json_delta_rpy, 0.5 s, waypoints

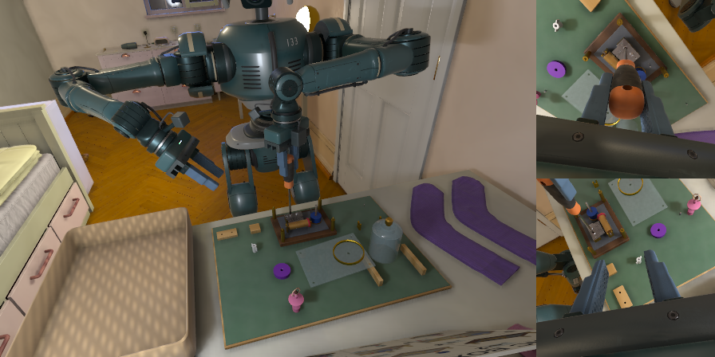R 411 -214 231, 22 69 -69, 95 -31 0, 41. L 376 -31 201, -1 1 -100, -55 83 1, 30. Base. Camera 993 -201 590, -82 15 -55, 23 97 -7

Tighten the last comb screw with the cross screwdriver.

{"right": {"position": {"x": 0.5, "y": -0.6, "z": 0.2}, "rotation": {"roll": -0.2, "pitch": -0.5, "yaw": 0.3}}, "left": {"position": {"x": 1.5, "y": -2.4, "z": -4.0}, "rotation": {"roll": -0.5, "pitch": 0.5, "yaw": -61.5}, "grip": 0.00}, "base": {"forward": 0.2, "left": 0.0, "turn_left": 0.0}}
